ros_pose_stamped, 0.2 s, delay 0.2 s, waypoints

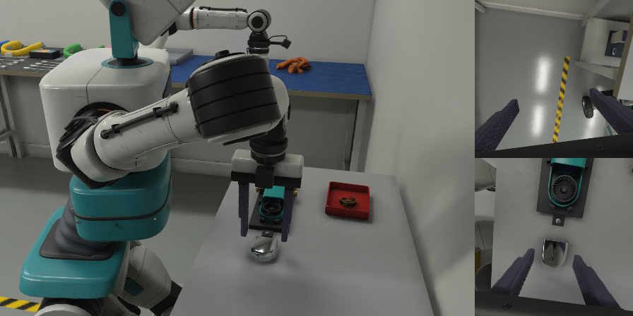R 335 -156 873, 0 0 -100, 96 -27 0, 70. L 387 454 940, 0 0 -100, 0 -100 0, 128. Base. Camera 224 -868 1373, 7 90 -43, 100 -7 1
right_pose: {position: {x: 0.3347, y: -0.1559, z: 0.8732}, orientation: {x: -0.797, y: -0.604, z: 0.001, w: 0.001}}
right_gripper: {position: 0.0697}
left_pose: {position: {x: 0.3873, y: 0.4543, z: 0.9401}, orientation: {x: 1.000, y: 0.001, z: 0.000, w: 0.000}}
left_gripper: {position: 0.1280}
base: {forward: 0.0000, left: 0.0000, turn_left: 0.000}

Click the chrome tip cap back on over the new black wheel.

right_pose: {position: {x: 0.3351, y: -0.1557, z: 0.8454}, orientation: {x: -0.797, y: -0.604, z: -0.002, w: 0.000}}
left_pose: {position: {x: 0.3873, y: 0.4542, z: 0.9401}, orientation: {x: 1.000, y: 0.001, z: 0.000, w: 0.000}}
base: {forward: -0.0005, left: 0.0000, turn_left: 0.000}
